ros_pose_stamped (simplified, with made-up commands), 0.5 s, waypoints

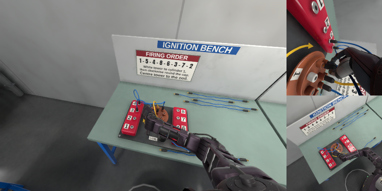R 549 -169 945, 42 -62 -66, 82 57 -2, 3, tips 12 28 104, 21 49 106, 6 38 52, -9 36 47, -18 35 43. Base. Camera 130 -19 1568, 68 -15 -72, -22 -98 0
pose: {position: {x: 0.5490, y: -0.1687, z: 0.9448}, orientation: {x: 0.417, y: 0.810, z: -0.197, w: 0.363}}
gripper: {position: 0.0030}
thumb: {thumb_x: 0.0115, thumb_y: 0.0278, thumb_z: 0.1040}
index: {index_x: 0.0212, index_y: 0.0488, index_z: 0.1055}
middle: {middle_x: 0.0057, middle_y: 0.0378, middle_z: 0.0522}
ring: {ring_x: -0.0088, ring_y: 0.0364, ring_z: 0.0466}
little: {little_x: -0.0184, little_y: 0.0352, little_z: 0.0427}
base: {forward: 0.0000, left: 0.0000, turn_left: 0.000}

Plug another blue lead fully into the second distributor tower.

pose: {position: {x: 0.5446, y: -0.1720, z: 0.9321}, orientation: {x: 0.417, y: 0.810, z: -0.200, w: 0.361}}
gripper: {position: 0.0000}
thumb: {thumb_x: 0.0165, thumb_y: 0.0584, thumb_z: 0.0882}
index: {index_x: 0.0202, index_y: 0.0173, index_z: 0.0864}
middle: {middle_x: 0.0057, middle_y: 0.0378, middle_z: 0.0531}
ring: {ring_x: -0.0089, ring_y: 0.0366, ring_z: 0.0463}
little: {little_x: -0.0178, little_y: 0.0344, little_z: 0.0433}
base: {forward: 0.0000, left: 0.0001, turn_left: 0.000}
